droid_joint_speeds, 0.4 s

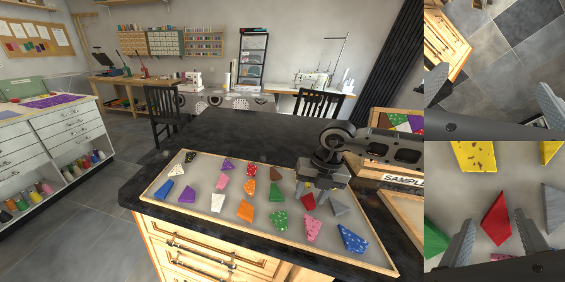R joints 90 97 -97 120 -94 84 64, 304 -428 28, 1 0 -100, -66 -75 0, 50. L joints 15 141 34 99 -24 115 -145, 218 263 432, 0 0 -100, 0 100 0, 110. Torso joints 450. Base. Head -23 31. Camera 123 -35 412, 79 -34 -51, -39 -92 0

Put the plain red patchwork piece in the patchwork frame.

[0.01, 0.00, 0.02, 0.00, 0.02, 0.03, 0.00, 0.72, 0.00, 0.00, 0.00, 0.00, 0.00, 0.00, 0.00, 0.00, 0.000, 0.000, 0.000, 0.000, 0.00, 0.00]
